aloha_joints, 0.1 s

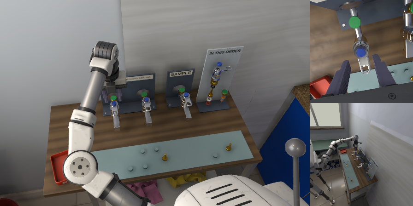R joints -48 110 72 76 74 112 156, 782 71 168, 0 0 -100, -16 -99 0, 41. Torso joints 622. Base. Camera 115 164 924, 60 -24 -76, -34 -94 3
[-0.842, 1.914, 1.251, 1.323, 1.293, 1.949, 2.716, 0.37, 0.622, 0.000, 0.000, 0.000]

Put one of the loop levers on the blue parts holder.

[-0.850, 1.878, 1.271, 1.362, 1.313, 1.915, 2.702, 0.37, 0.622, 0.000, 0.000, 0.000]
